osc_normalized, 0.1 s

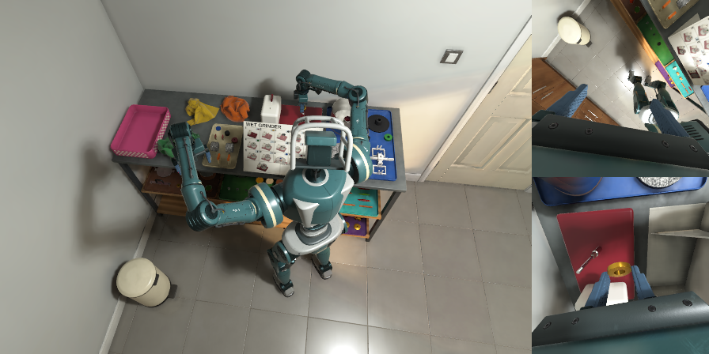R 572 -280 242, 0 0 -100, -89 46 0, 39. L 295 392 518, 0 0 -100, 0 -100 0, 110. Base. Camera -487 434 1578, 48 -21 -85, -46 -89 -4

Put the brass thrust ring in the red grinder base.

[0.000, 0.000, 0.000, 0.000, 0.000, 0.000, 1.00, 0.000, 0.000, 0.000, 0.000, 0.000, 0.000, -1.00, -0.032, -0.065, 0.005]
